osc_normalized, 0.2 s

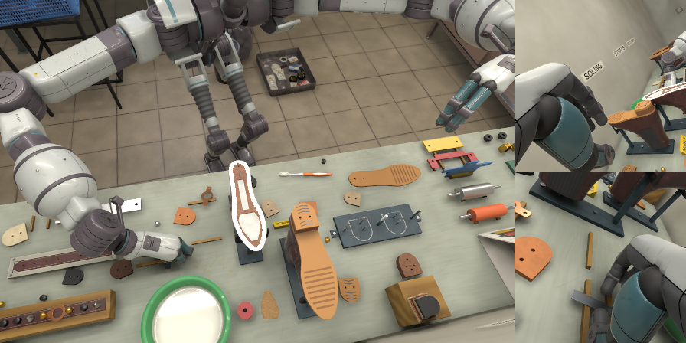R 692 -482 6, 2 2 -100, 56 83 3, 11, tips 24 35 133, 26 80 135, 9 54 93. L 828 205 383, 11 -53 -84, -20 82 -54, 31, tips 22 -32 153, 30 -83 155, 6 -83 155. Base. Camera 1012 -409 909, -43 27 -86, 48 88 3

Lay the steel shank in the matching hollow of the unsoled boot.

[0.000, 0.000, 0.000, 0.000, 0.000, 0.000, 0.81, 0.000, 0.000, 0.000, 0.000, 0.000, 0.000, 0.000, 0.000, 0.000, 0.000, 0.000, 0.000, 0.000, 0.000, 0.000, 0.49, 0.000, 0.000, 0.000, 0.000, 0.000, 0.000, 0.000, 0.000, 0.000, 0.000, 0.000, 0.000]
